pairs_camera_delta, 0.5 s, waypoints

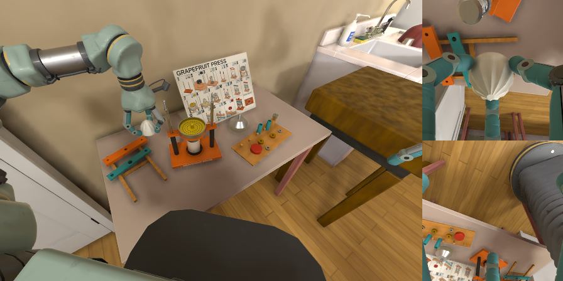R 424 67 291, 0 68 73, -88 35 -32, 142, tips 0 -82 147, 71 41 147, -71 41 147. L -204 -44 550, 0 67 74, 94 25 -22, 47, tips 0 29 146, 28 -16 146, -29 -17 146. Base. Camera 600, 0 -68 -73

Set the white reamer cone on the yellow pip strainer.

R: position x=+1 y=+0 z=+0 | L: position x=+120 y=-6 z=+0 rotation rx=-0.3 ry=-5.7 rz=-7.0 grip=-15 thumb thumb_x=+0 thumb_y=-10 thumb_z=-4 index index_x=-13 index_y=+8 index_z=-5 middle middle_x=+13 middle_y=+8 middle_z=-5 | base forward=+0 left=+0 turn_left=+0.0
